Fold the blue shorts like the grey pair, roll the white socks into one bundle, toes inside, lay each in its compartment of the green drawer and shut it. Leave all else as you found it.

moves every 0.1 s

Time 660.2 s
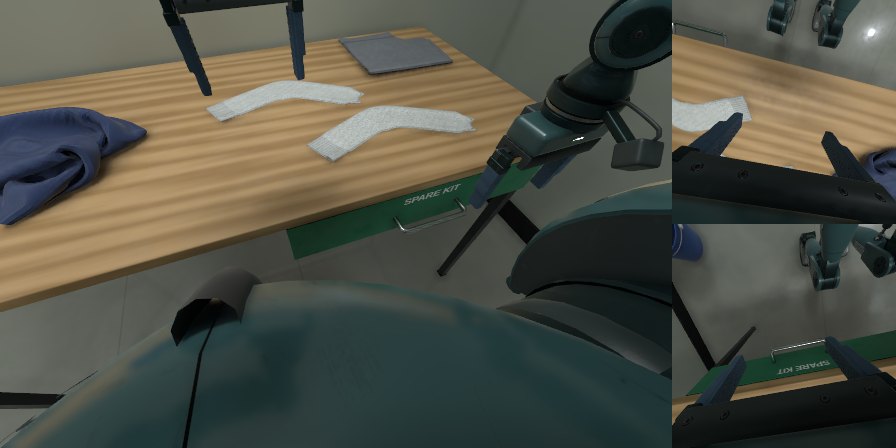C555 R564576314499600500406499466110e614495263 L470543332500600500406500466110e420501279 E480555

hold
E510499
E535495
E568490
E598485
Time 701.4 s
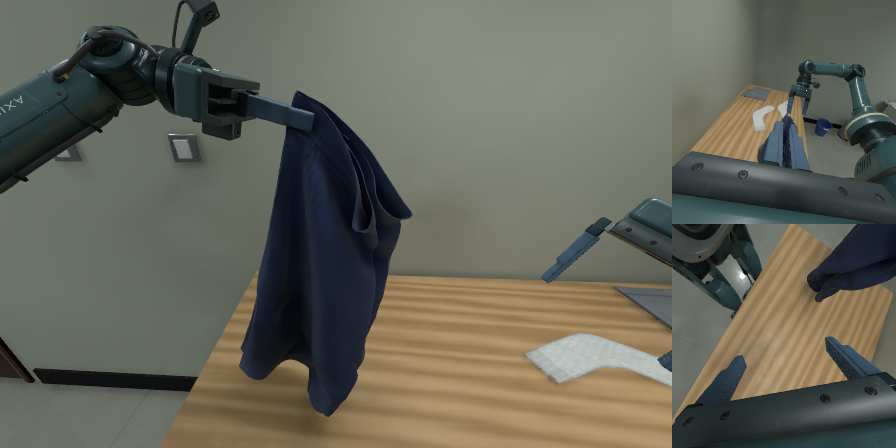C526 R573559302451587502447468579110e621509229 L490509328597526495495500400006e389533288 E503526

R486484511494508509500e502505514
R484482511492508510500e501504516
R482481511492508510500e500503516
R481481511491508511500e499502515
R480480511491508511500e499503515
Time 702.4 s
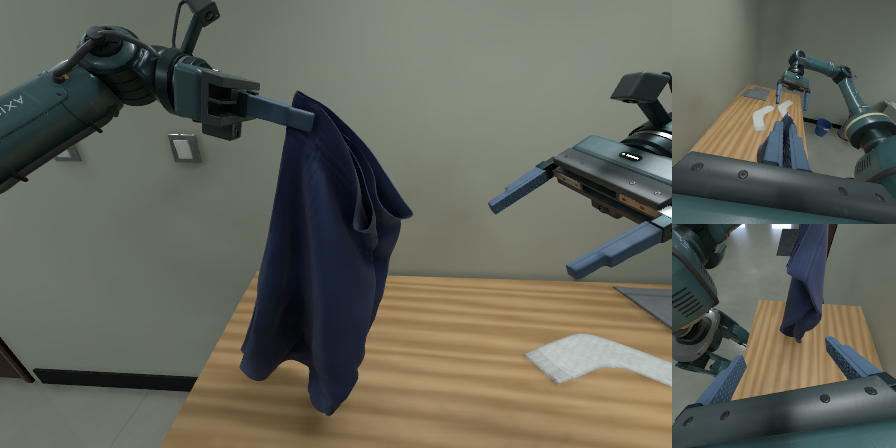C526 R554538315422562499486483598110e622515245 L490509327597526495495500400006e389533288 E503526

R481481510492508510500e502515515
R482482509493507509500e501514514
R483483509494506509500e500511512
R485485508494506508500e500510510
R487487507495505507500e500508509
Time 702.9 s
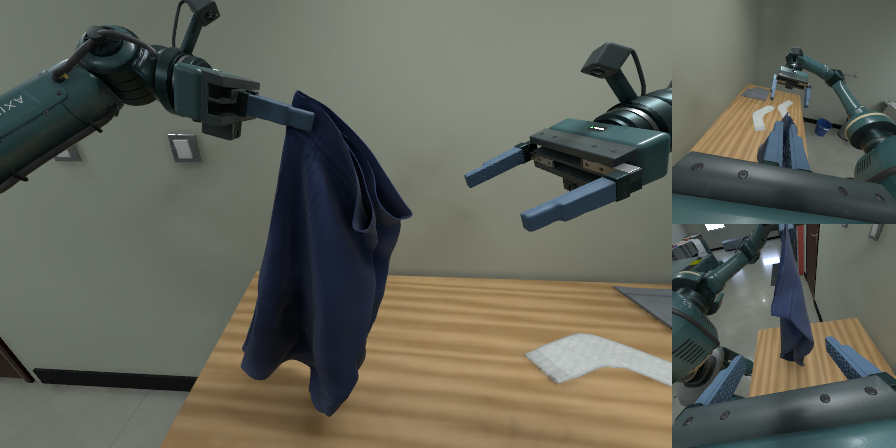C526 R544529320412548503501495600110e622522252 L490509328597526495495500400006e389533288 E503526

R490490506496504506500e500506506
R492492504497503504500e499504505
R495495502498502502500e500503502
R498498501
hold
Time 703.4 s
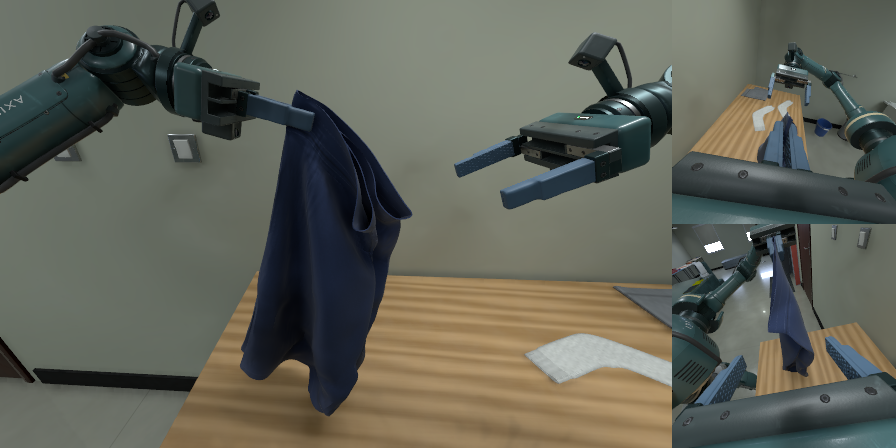C526 R541525322410542505506500600110e622524255 L490509327597526495495500400006e389533288 E503526

hold
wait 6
R500501501501501500500
R500503503503502498500
R500506506505502495500
R499509511508503492500
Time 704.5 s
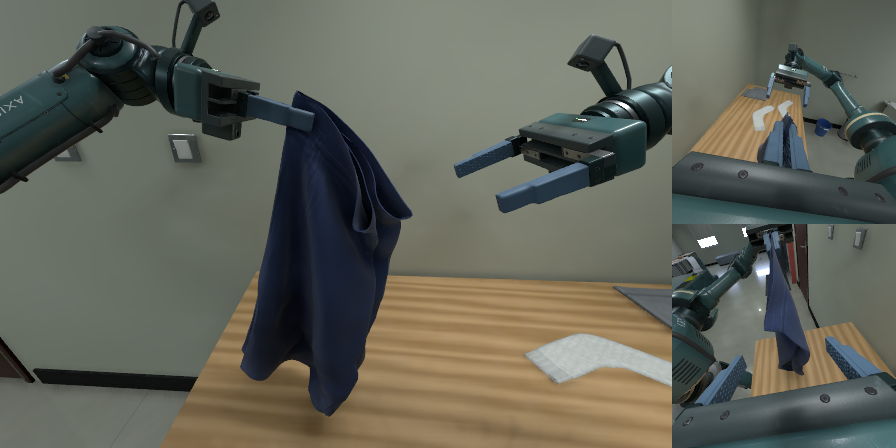C526 R541527324411545509508496600110e621523255 L490509328597526495495500400006e389533288 E503526

R500512515511505490500
R502513518515506488500e497488496
R504512522518507485500e496484494
R507510525521507483500e495484494
R510508527525506481500e495484493
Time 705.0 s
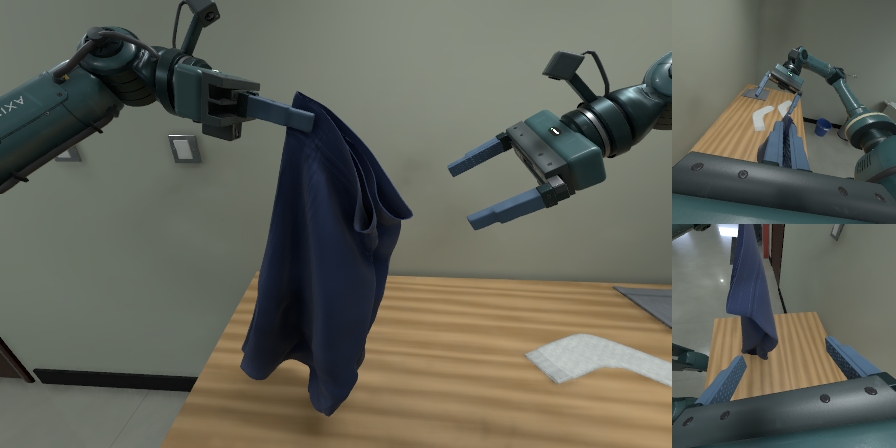C526 R543533334427560533513465593110e620517253 L490509328597526495495500400006e389533288 E503526

R513503528528504478500e494482491
R515495527531503476500e493480489
R516488525533501475500e493480487
R515481522535499474500e493480484
R513474518536496473500e492480482
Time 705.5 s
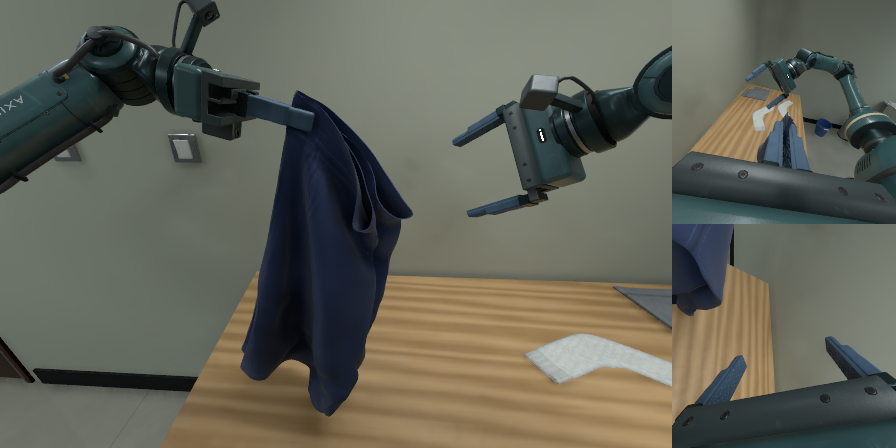C526 R550529348456555571489418557110e616507247 L490509328597526495495500400006e389533288 E503526

R510469511536493471500e492480480
R505467504535491470500e492480478
R500468496534489469500e491482476
R495471489532487468500e491484475
R491476483529485468500e491485474
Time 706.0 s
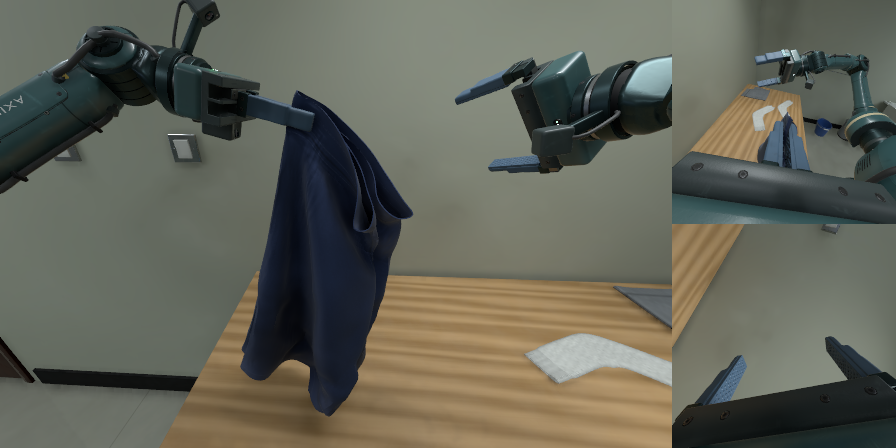C526 R552514349464527589440420500110e611497235 L490509328597526495495500400006e389533288 E503526

R489482478526484469500e491487473
R489490474523483469500
R490498472519484470500
R491504471516485471500e491492474
R492510471513486473500e491494475
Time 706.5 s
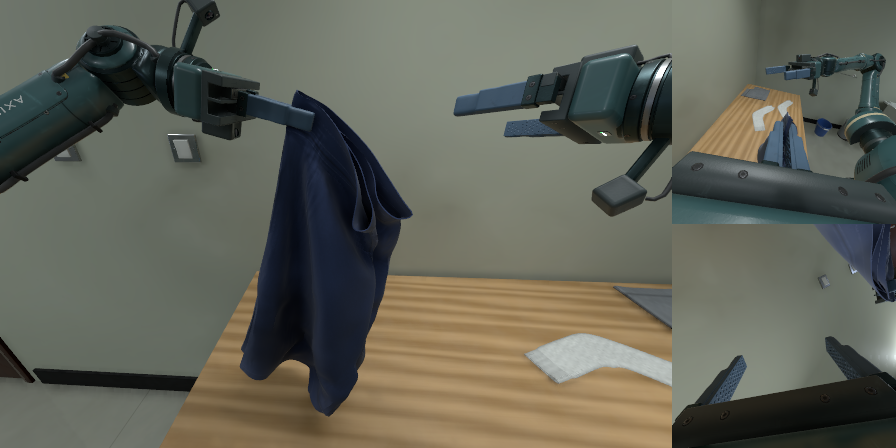C526 R546508334447515583416480450110e607492221 L490509328597526495495500400006e389533288 E503526

R495514472510487475500e492496477
R498515474507488478500e493497479
R500515477505490481500
R501516480504491484500
R502513484503493487500
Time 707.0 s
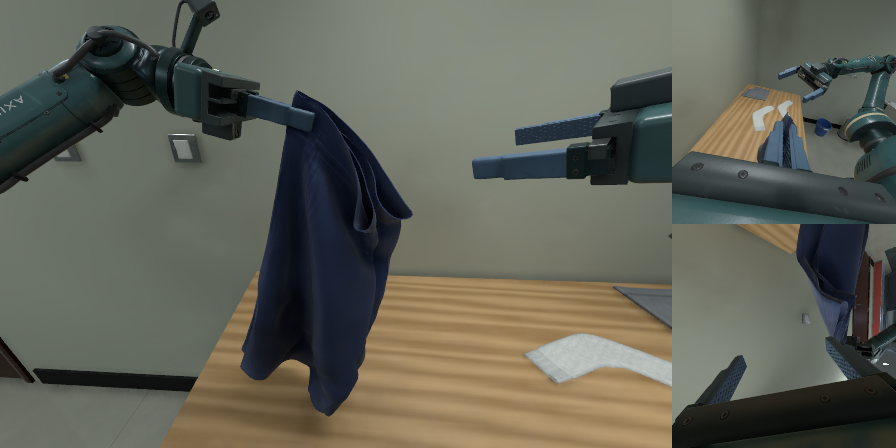C526 R544516321438527574429520433110e604491210 L490509327597526495495500400006e389533288 E503526

R502510488501495490500
R502507492501497494500
R501503496
R500501499500499499500
hold
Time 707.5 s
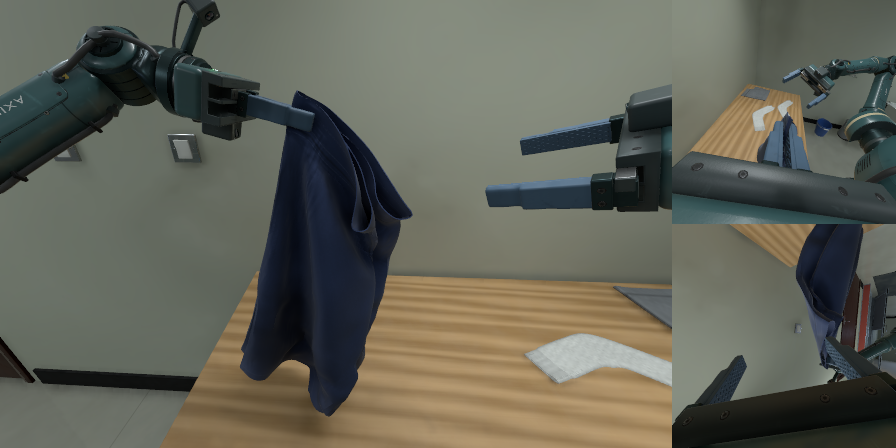C526 R545520317437532571435528429110e602490207 L490509328597526495495500400006e389533288 E503526

R500500500
hold
hold
hold
hold
hold
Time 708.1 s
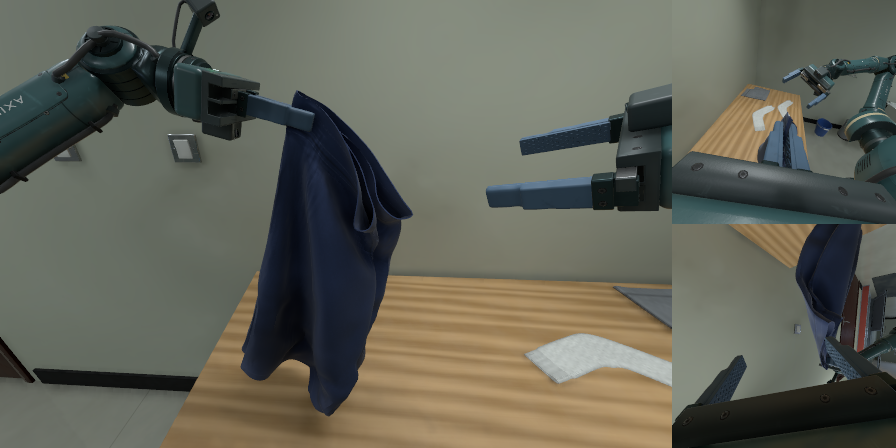C526 R545520317437532570435528429110e602490207 L490509328597526495495500400006e389533288 E503526

R496501502e504502504 L499499501500498500500
R492502504e505502508 L498499503500495500500
R490503505e504500511 L498499504500493500500
R488503506e503499512 L497499505500492500500
R487503507e502498515 L497500505501491500500
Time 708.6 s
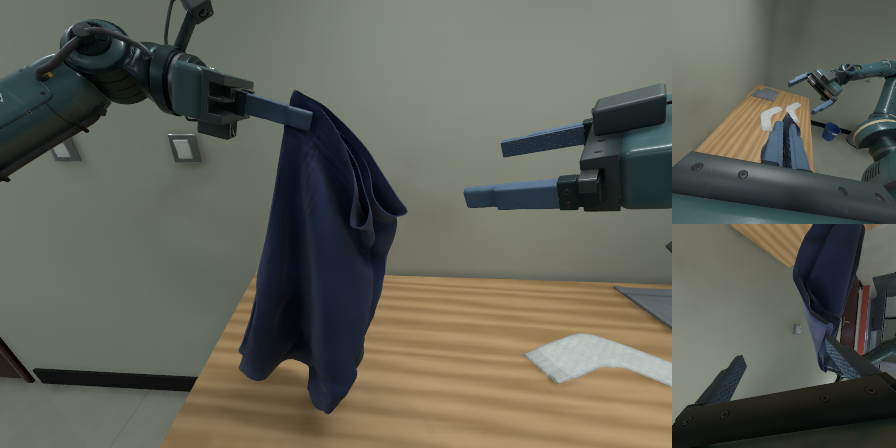C526 R541521319437532571435528429110e604490211 L489509329596526504504500400006e387532286 E503526

R486503508e500497516 L497500506501490500500
R484503509e499496517 L496499507500489499500
R483504509e498496518 L495499507500489499500
R483504509e498496519 L495499507500488500500
R483504509e498496520 L496499507500487500500
